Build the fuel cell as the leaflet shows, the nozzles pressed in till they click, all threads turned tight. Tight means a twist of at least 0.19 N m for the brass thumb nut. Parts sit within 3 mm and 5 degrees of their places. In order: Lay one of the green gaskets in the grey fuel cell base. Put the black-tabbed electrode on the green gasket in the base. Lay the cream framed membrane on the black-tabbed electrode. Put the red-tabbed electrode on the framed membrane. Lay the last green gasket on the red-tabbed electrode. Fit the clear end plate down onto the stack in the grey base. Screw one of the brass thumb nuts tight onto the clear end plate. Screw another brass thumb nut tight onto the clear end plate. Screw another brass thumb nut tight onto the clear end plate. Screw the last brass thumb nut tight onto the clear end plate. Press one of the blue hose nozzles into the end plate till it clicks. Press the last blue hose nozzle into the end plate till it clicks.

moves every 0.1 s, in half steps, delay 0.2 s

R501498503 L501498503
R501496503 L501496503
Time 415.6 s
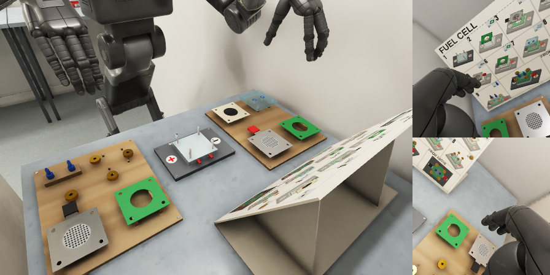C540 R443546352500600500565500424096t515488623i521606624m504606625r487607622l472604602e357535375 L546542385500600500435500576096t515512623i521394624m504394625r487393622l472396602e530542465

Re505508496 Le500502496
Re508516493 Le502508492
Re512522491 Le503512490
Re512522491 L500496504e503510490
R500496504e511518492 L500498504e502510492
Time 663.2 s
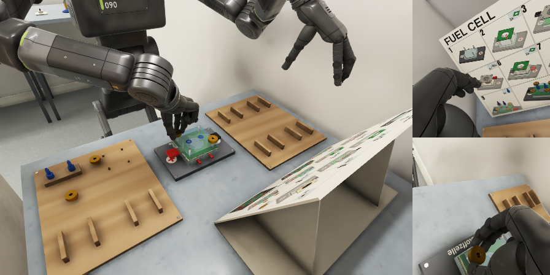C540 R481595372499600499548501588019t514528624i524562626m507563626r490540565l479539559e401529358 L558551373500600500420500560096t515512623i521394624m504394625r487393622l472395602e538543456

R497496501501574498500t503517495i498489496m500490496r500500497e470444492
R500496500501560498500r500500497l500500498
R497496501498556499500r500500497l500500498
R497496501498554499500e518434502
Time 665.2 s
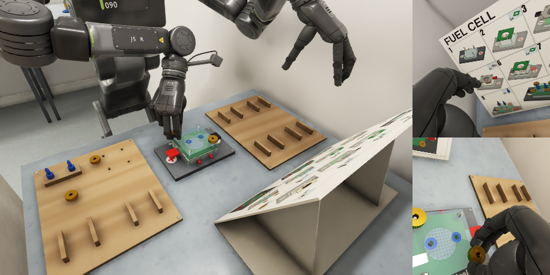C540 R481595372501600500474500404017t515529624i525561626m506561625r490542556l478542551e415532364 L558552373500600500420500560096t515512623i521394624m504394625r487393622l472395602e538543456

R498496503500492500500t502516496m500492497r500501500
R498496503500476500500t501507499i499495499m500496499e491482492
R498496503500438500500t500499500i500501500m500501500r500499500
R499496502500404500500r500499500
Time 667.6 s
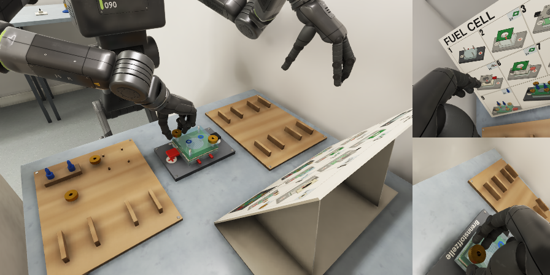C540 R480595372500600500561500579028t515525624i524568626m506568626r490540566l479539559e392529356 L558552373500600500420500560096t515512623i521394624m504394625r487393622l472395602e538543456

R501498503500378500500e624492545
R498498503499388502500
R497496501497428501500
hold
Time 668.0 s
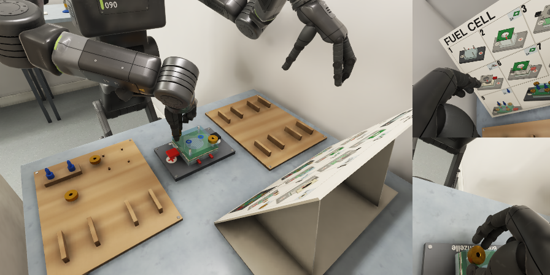C540 R481596372501600501482499598028t515525624i524568626m506568626r490540566l479539560e413532363 L558552373500600500420500560096t515512623i521394624m504394625r487393622l472395602e538543456

R495498497497494501500t500501500
hold
Ri500498500m500498500
Rt500505500i500494500m500494500
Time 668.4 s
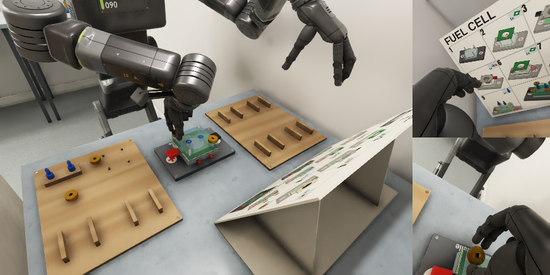C540 R481595372500600501461499592028t515525624i524568626m506568626r490540566l479539560e421531367 L558552373500600500420500560096t515512623i521394624m504394625r487393622l472395602e538543456

R499498502498504499500i500494500
R499498502500510500500t500505500i500493500m500494500
R497496501500516500500t500499500m500498500
R497498501500542500500t500507498i499496498m500496498r500500499l500500499
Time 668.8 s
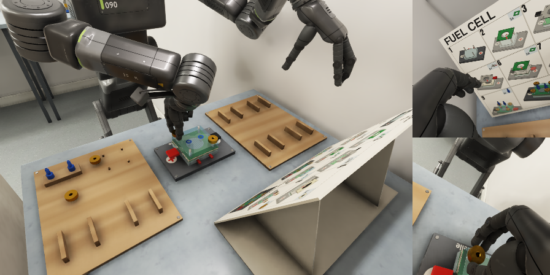C540 R481595372500600500463500593021t515528625i524563626m506564626r490540566l479539560e421531367 L559552373500600500420500560096t515512623i521394624m504394625r487393622l472395602e538543456

R497498501500580500500t501515496i498494497m499493496r500500497l500500498e426504467
R497498501500610500500t502519494i498492497m499491496l501500497
R497496501500622500500r500500497e384500461
R497496501501620498500i498491497r500500497l501501497
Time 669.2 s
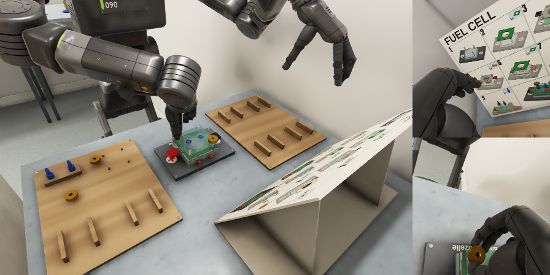C540 R481595372500600500501500600018t514529624i524561625m506562625r490540564l479539558e414532363 L559552373500600500420500560096t515512623i521394624m504394625r487393622l472395602e538543456

R497496501501618498500r500500497e400476476
R499496502501606498500t503516495r500500497l500500498e427456482
R499496502500586500500r500500497l500500498
R499496502500570500500
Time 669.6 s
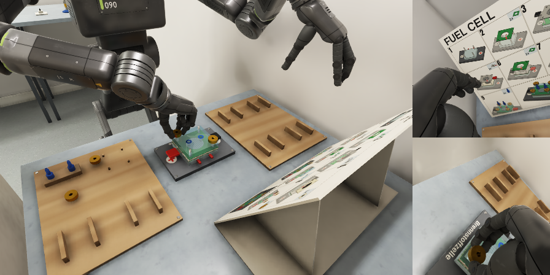C540 R481596372500600500573500568017t514530624i524561625m506562626r490540561l479540555e392530357 L558551373500600500420500560096t515512623i521394624m504394625r487393622l472395602e538543456

R499496502500562500500r500501498l500501498
R497496501500560500500e499450497
R496496502500558500500
R498498503500556500500i498490497r499501499l500501499
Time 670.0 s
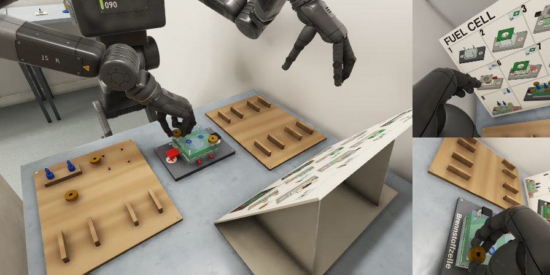C540 R481596372500600500597500525017t514530624i524561625m506562625r491541558l479540552e385521355 L558552373500600500420500560096t515512623i521394624m504394625r487393622l472395602e538543456

R499498502500556500500
R497498501500564500500
R497498501502584501500t504516495m500491496r500501499l500501499e517542504
R497498501502600501500
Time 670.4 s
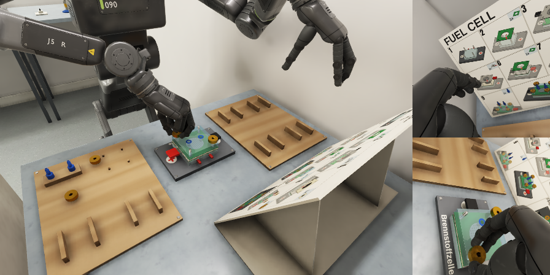C540 R481596372500600500599500487017t514530624i524561626m506562626r490541557l478541551e385519355 L558552373500600500420500560096t515512623i521394624m504394625r487393622l472395602e538543456

R499498502500612500500
R499498502499618502500e586540519
R499496502499624502500
R497496501501624503500
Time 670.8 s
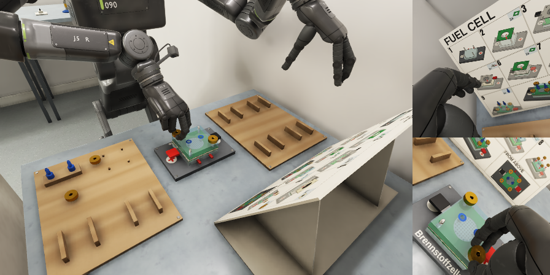C540 R481596372501600501569500427017t515530624i524562626m506562625r490542556l478542551e391528356 L558552373500600500420500560096t515512623i521394624m504394625r487393622l472395602e538543456

R497498501501624503500e599538543
R496498502501616503500e594506539
R496496502499578504500
R496496502501534503500e528492512
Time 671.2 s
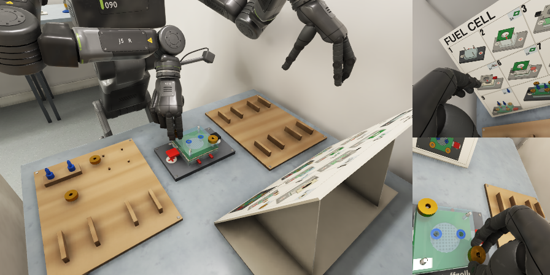C540 R481596372502600500492501400017t515530624i524561626m506562625r490542556l478542551e409536362 L558552373500600500420500560096t515512623i521394624m504394625r487393622l472395602e538543456

hold
Rt503514496i498492497m500493497r500501500
hold
hold
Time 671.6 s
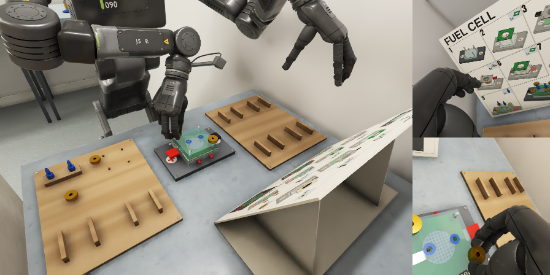C540 R481595372501600500469500405017t515530624i524561626m506562625r490542556l478542551e417534365 L558552373500600500420500560096t515512623i521394624m504394625r487393622l472395602e538543456

R498496503500490500500t502511497i499493498m500495498
R498496503500474500500t501504499i500498499m500498499
R497496501500438500500t500499500i500501500m500501500
R497496501500404500500t499498500m500501500e439460466
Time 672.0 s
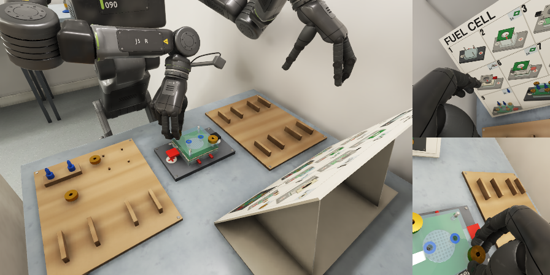C540 R481595372501600500476500403018t516529624i524562626m506562625r490543556l478542551e416534365 L559552373500600500420500560096t515512623i521394624m504394625r487393622l472395602e538543456

R497496501500386500500t499498500i500501500m500501500
R497498501500380500500t499498500i500502500m500502500e410456466
R496498502498380499500t500497500i500503500m500503500
R496498502499382497500t500499500e412460480
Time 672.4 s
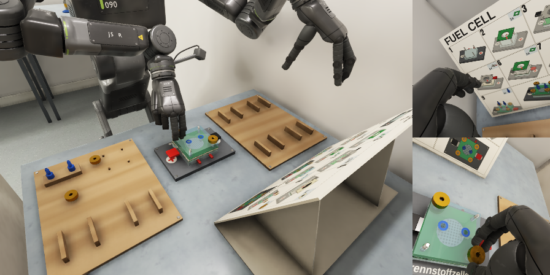C540 R481595372500600500537500407022t515527624i524564626m506564625r490543556l478542551e406528359 L558552373500600500420500560096t515512623i521394624m504394625r487393622l472395602e538543456

R496498502501386498500i500503500m500502500r500498502l500499502
R499498502503390499500r500498504l500499503e461440493
R500498500501410498500r500497504e496430499
R501496498499436497500m501500500r500498503
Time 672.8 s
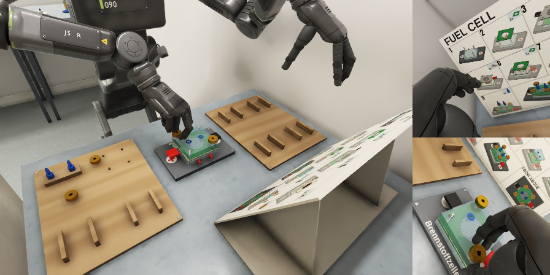C540 R480596373499600500593501463027t515526624i524568626m506567626r490542557l478541552e390520355 L558551373500600500420500560096t515512623i521394624m504394625r487393622l472395602e538543456

R500496500501452498500r500499503l501498503
R500496500501458498500l501498504
R501496498498458499500r500500502
R500498500498456499500r500500502l500499502e484548494
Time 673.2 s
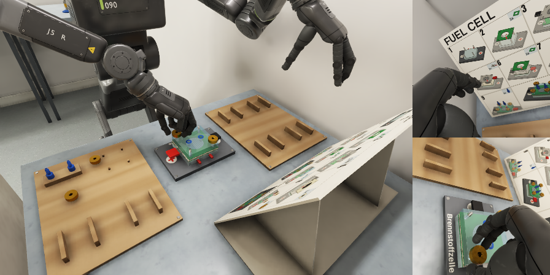C540 R480595373500600500600500507027t515526624i524568626m507568626r490539562l478540555e390507356 L558552373500600500420500560096t515512623i521394624m504394625r487393622l472395602e538543456

R499498502500446500500r500500502l500500502e472594491
R496500499500438500500e473608497
R494500501500432500500r500501501e499600504
R497496501500422500500r500501501l500500501e525584512
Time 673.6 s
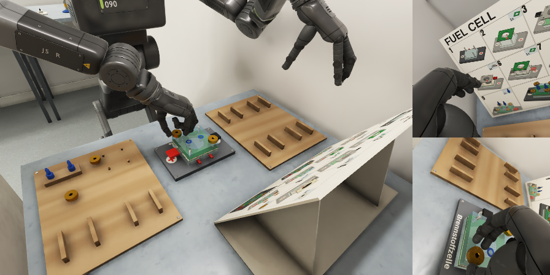C540 R481595372500600500592500539027t515526624i524568626m507568626r490539564l478539558e389513355 L558552373500600500420500560096t515512623i521394624m504394625r487393622l472395602e538543456

R499498502500402500500
R501498503498386499500r500500501
R499498504499376497500
R499498504498378499500e620496537
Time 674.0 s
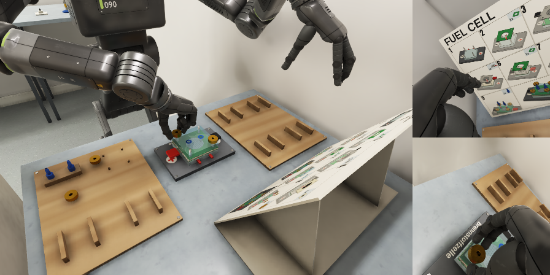C540 R480595372500600500554500584027t515526624i524568626m507568626r490540565l478539559e393530357 L558551373500600500420500560096t515512623i521394624m504394625r487393622l472395602e538543456

R498500503499378502500
R499496502497402501500e600478541
R497496501497448501500
R497496498
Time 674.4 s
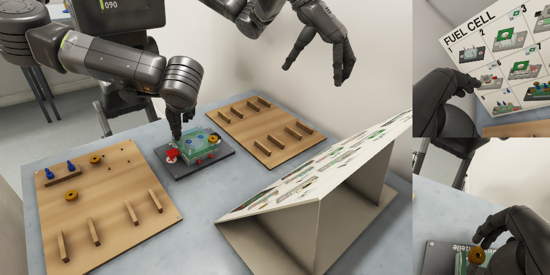C540 R481596373501600501475499597028t515526624i524568626m507568626r490540566l478539560e415532364 L558552373500600500420500560096t515512623i521394624m504394625r487393622l472395602e538543456

hold
hold
R497498501500500500500
R499498502
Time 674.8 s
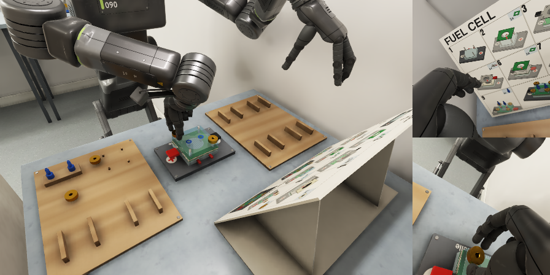C540 R481595372501600500462500592028t515526624i524568626m507568626r490540566l478539560e421530367 L558552373500600500420500560096t515512623i521394624m504394625r487393622l472395602e538543456

Rt500505500i500494500m500494500
R497498501500502500500
R497498501500508500500i500493499m500494499
R497498501500514500500t500499500i500493500m500494500
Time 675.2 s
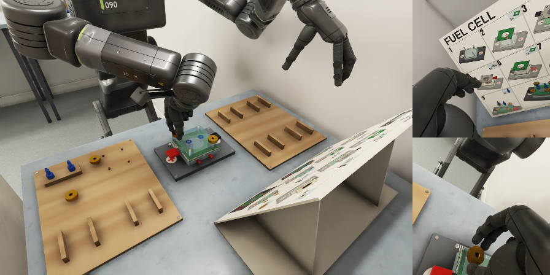C540 R481595372500600501462500592023t515527624i524565626m507565626r490540566l478539560e421530367 L559552373500600500420500560096t515512623i521394624m504394625r487393622l472395602e538543456

R497498501500538500500t500504499i499497499m500497499
R497498501500578500500t501511497i498496498m499496498r500500498l501500498e430504467
R497500498500608500500t502518495i498494497m499494496r500500497
R496498499500618500500t503519494i499492497m499493496l501501497
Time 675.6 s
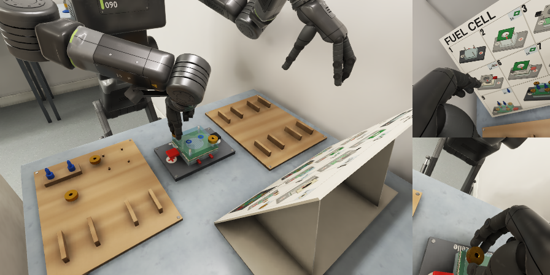C540 R481595373500600500480500598019t514527624i524561626m507561626r490540566l478539559e419530365 L559552373500600500420500560096t515512623i521394624m504394625r487393622l472395602e538543456

R497498501500620500500t503517495i499491497m500492497r500500497e389490468
R497496501501620498500r500500497l501500498
R498496503501606498500r500500497l500500498e426448481
R498496503501582498500r500500497l500500498e460430488
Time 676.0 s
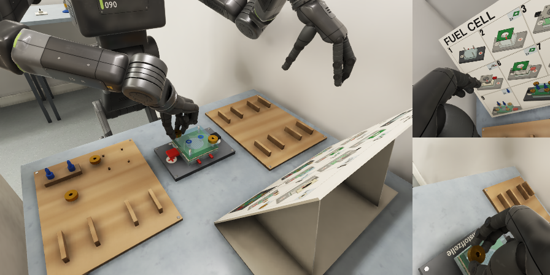C540 R481596372499600500557501582017t514530624i524562625m506562625r490540562l479540556e398530358 L558552373500600500420500560096t515512623i521394624m504394625r487393622l472395602e538543456

R498498503500562500500
R499498502500554500500r500501497l500501498e501430498
R498498503500552500500e519420503 Le499498497
R498498503500548500500
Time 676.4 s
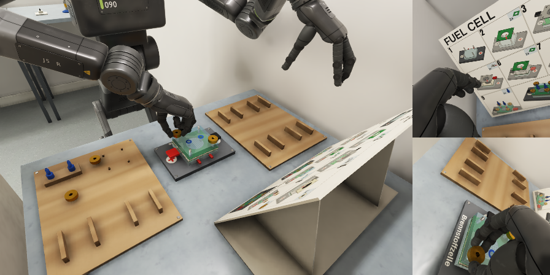C540 R481596372500600500592500540017t514530624i524562625m506562625r491540559l479540554e388519355 L558552373500600500420500560096t515512623i521394624m504394625r487393622l472395602e538543456

R496498502500544500500r499501499l500501498
R497498505500542500500
R497498505500542500500
R498498503500542500500m499491496r500501499e486536493
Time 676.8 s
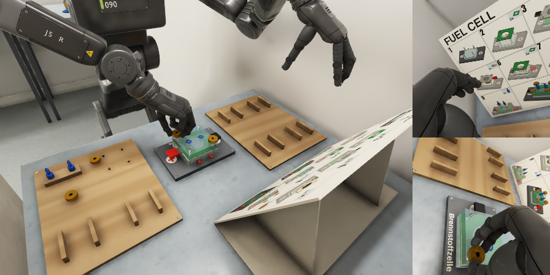C540 R481595372500600500600500509017t514530624i524562625m506562626r490541557l478541552e392505356 L558552373500600500420500560096t515512623i521394624m504394625r487393622l472395602e538543456

R498498503502546501500
R498498503501568503500
R499498502499596502500e523556501
R499498502500614500500
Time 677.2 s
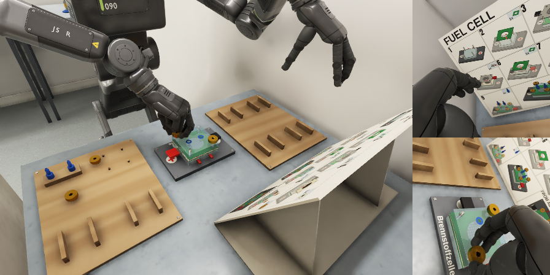C540 R481595372500600501596500472017t514530624i524562625m506562625r490542556l478542551e390513355 L558551373500600500420500560096t515512623i521394624m504394625r487393622l472395602e538544456

R499498502500620500500e578544516
R499498502500622500500
R499498502499624502500e599540533
R499498502501624503500
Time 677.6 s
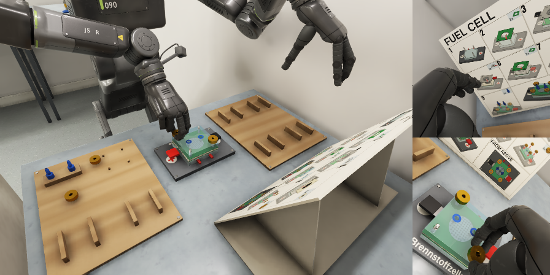C540 R481595372501600501556500417017t514530624i524562625m506562625r490542556l478542551e398521356 L558552373500600500420500560096t515512623i521394624m504394625r487393622l472395602e538543456

R499498502501620503500
R496498502501584503500e560530533
R496498502501540503500
hold
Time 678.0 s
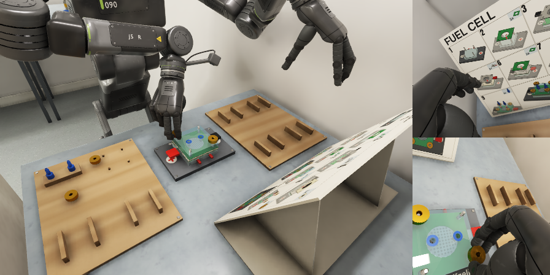C540 R481595372501600500478501402017t514530624i524561625m506562625r490542556l478542551e415529363 L558552373500600500420500560096t515512623i521394624m504394625r487393622l472395602e538543456

hold
hold
hold
R499498502500492500500t503514496i498492498m500493497r500501500
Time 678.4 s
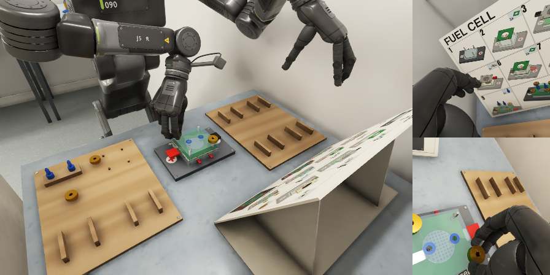C540 R481595372501600500469501405017t515530624i524562625m506561625r490542556l478542551e418530365 L558552373500600500420500560096t515512623i521394624m504394625r487393622l472395602e538543456

R499498502500476500500t501506499i499497499m500497499
R497498501500438500500t500499500i500500499m500501500r500499500
R497498501500404500500i500501500r500499500e436466466
R497498501498384499500t499498500i500502500m500502500
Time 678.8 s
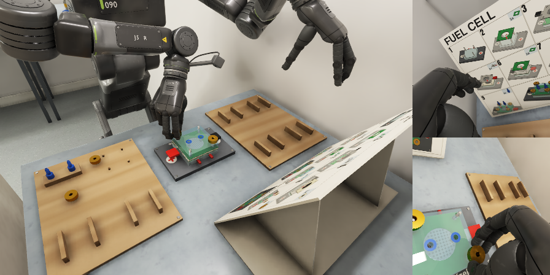C540 R481595372500600500480500402018t515529624i524562625m505562625r490543556l478542551e417530364 L558552373500600500420500560096t515512623i521394624m504394625r487393622l472395602e538543456

R499498502498380499500t499498500i500502500m500502500e410458466
R496496502499378497500t500497500i500503500m500503500
R496496502501380498500e412460480
R496498502500388500500t500499500i500502500m500503500r500499502l500498502
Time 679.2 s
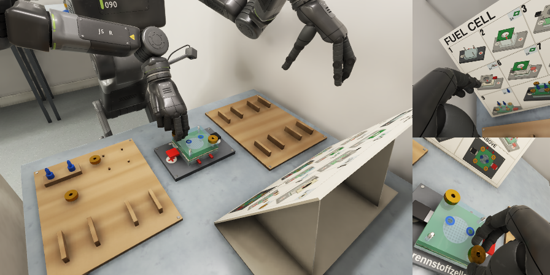C540 R481596372500600500555500417023t515527624i524565625m505564625r490542556l478542551e403523358 L558552373500600500420500560096t515512623i521394624m504394625r487393622l472395602e538543456

R499498502500394500500t500501500e469444496
R500496500501414498500t500501500l500500501
R501494498502438497500r500500501l500500501
R502496501501456498500r500500502l501500502e523444508
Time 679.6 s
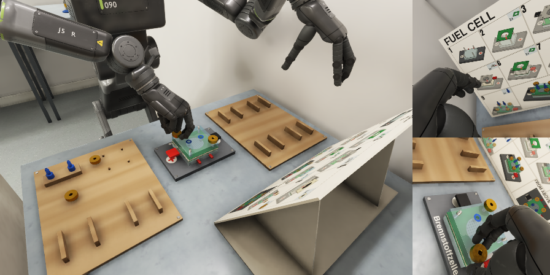C540 R480596373499600500598501479027t515526624i524567625m505568625r490541558l478540552e390514355 L558552373500600500420500560096t515512623i521394624m504394625r487393622l472395602e538543456

R500498500500462500500m501500500r500500504l501499504e529452510
R499498497498464499500
R500498500498462499500i499501500r500500504l500499504e493526496
R499498502500458500500l500500503e467574488
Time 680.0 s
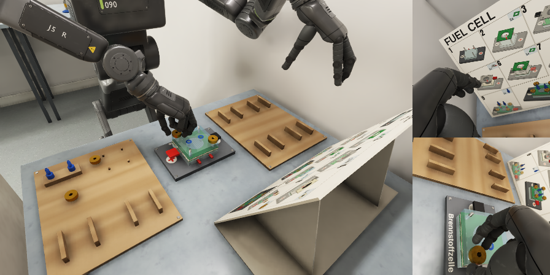C540 R480595372500600500599500511027t515526624i524567625m506568625r490541561l479539555e393503356 L558551373500600500420500560096t515512623i521394624m504394625r487393622l472395602e538543456

R496498502500446500500l500500502e462606489
R496498499501436498500r500500502l500500501e478612497
R497496501499428497500e501600506
R499500502498414499500e534584513
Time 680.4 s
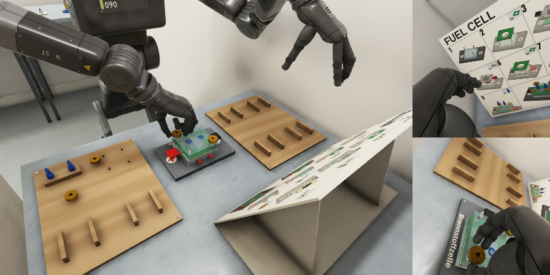C540 R481595372500600500591500542027t515526624i523568625m506568625r490541564l478539559e389514355 L558552373500600500420500560096t515512623i521394624m504394625r487393622l472395602e538543456

R501498503498394499500
R499498504500382500500
R498498503500378500500e616508532
R499498502498376499500
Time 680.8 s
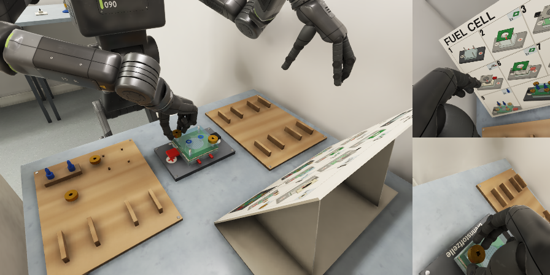C540 R481595372501600500549500587027t515526624i523568625m506568625r490541566l478539559e395530357 L558551373500600500420500560096t515512623i521394624m504394625r487393622l472395602e538543456

R499498502497380501500e619482549
R499496502497416501500
R497496501497460501500
hold
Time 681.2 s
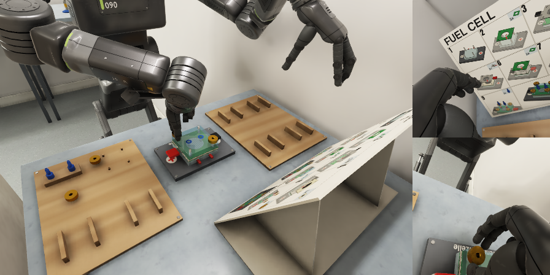C540 R481596373501600501470499595027t515526624i523568625m506568625r490541566l478539559e417531364 L559551373500600500420500560096t515512623i521394624m504394625r487393622l472395602e538543456

hold
hold
hold
R499498502499502502500t500501500i500499500m500498500
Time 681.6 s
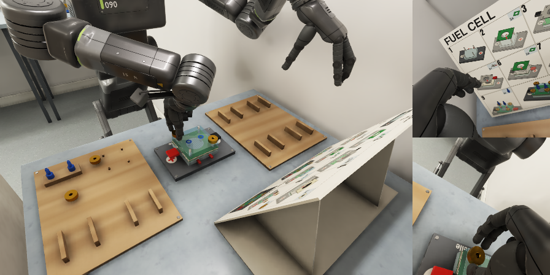C540 R480595372501600501461499592027t515526624i523568625m506568625r490541566l478539559e421530367 L558552373500600500420500560096t515512623i521394624m504394625r487393622l472395602e538543456

R499498502499506502500t500505500i500496500m500495500
R497498501500512500500m500495500
R497498501500522500500t500499500i500496500m500495500
R497498501500556500500t500499500i500496500m500495500e451500476
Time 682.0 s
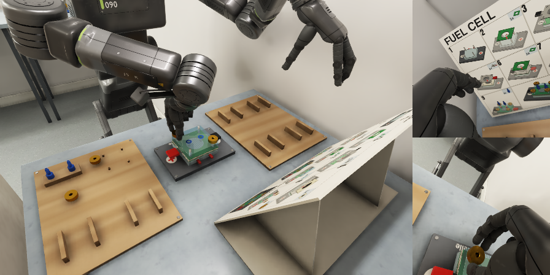C540 R481595372500600500464500593023t515527625i523566625m506565625r490541566l478539559e421530367 L559552373500600500420500560096t515512623i521394624m504394625r487393622l472395602e538543456

R497498501498594499500i500496501m500500499
R494498498500618500500t500502499i501500500m500499499e388502456
R494496498501622498500t501508498i500498498m500496498
R497496498501620498500t502514497i499495498m499492498r500500497l501501498e389482471
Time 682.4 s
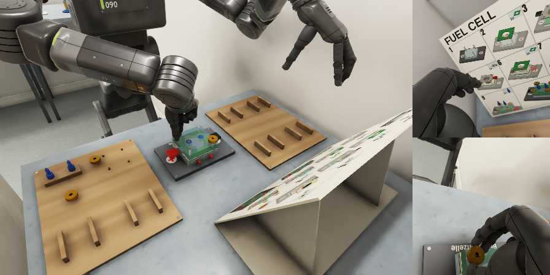C540 R481596373500600499508501600021t515526625i524562626m506562625r490541566l478539559e412530362 L559552373500600500420500560096t515512623i521394624m504394625r487393622l472395602e538543456

R498496499501614498500t502517496i498493498m499489496e414460478
R500496500501596498500m499488495r500500497l501501497
R500498500501576498500i499492498r500500497e467448492
R498498499500562500500l500500498
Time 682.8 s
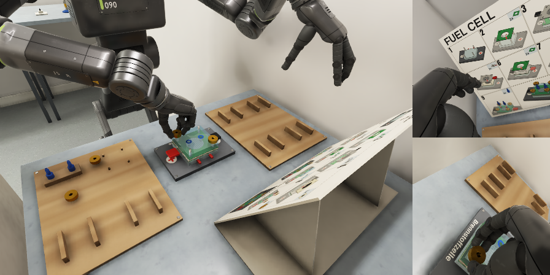C540 R480596372499600500577500563018t515530624i523562625m506563626r490541563l479540557e391527356 L558552373500600500420500560096t515512623i521394624m504394625r487393622l472395602e538543456

R498498499498556499500t500515495r499500497l500500498
R497498501498554499500l500500498e513436502
R496498502500552500500r500501497l500501498
R496498502502550501500
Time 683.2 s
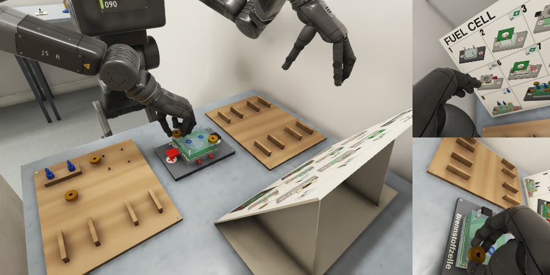C540 R481596372500600500597500525017t515529624i524561625m506562626r490541560l479540554e388516355 L558552373500600500420500560096t515512623i521394624m504394625r487393622l472395602e538543456

R497498501502550501500i498494498m500488495r500501498l500501498
R497498501500552500500
R496498499500566500500e500546500
R496498499500590500500r500501499
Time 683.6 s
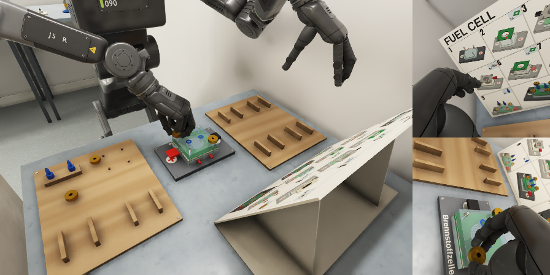C540 R481596372500600501600500491018t514529624i523561625m507563626r490542557l478541552e388512355 L559552373500600500420500560096t515512623i521394624m504394625r487393622l472395602e538543456

R497498501499608502500e546548507
R497498501499618502500e576542515
R497498501499622502500
R496498499500624500500e595542530
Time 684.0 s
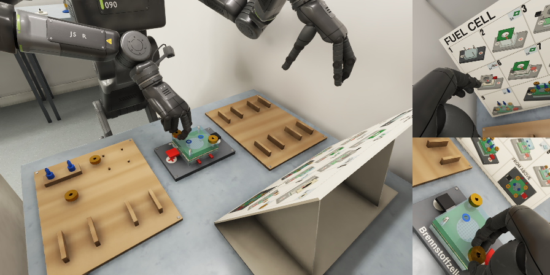C540 R481596372500600501576500435018t515529624i523562625m507563626r490542556l478541552e391522355 L558551373500600500420500560096t515512623i521394624m504394625r487393622l472395602e538543456

R494498501502622501500
R496498502501622503500e592536543
R495498504501596503500e572520536
R495498504499552502500
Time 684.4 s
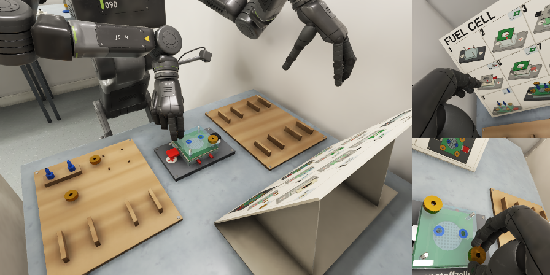C540 R481596372501600501501501400018t515529624i523561625m507562626r490542556l478541551e409530361 L559552373500600500420500560096t515512623i521394624m504394625r487393622l472395602e538543456

hold
hold
Rt500515496i500494498m499487494r499501499l500500499
R496498502502496501500t500511497i500496499m499490496
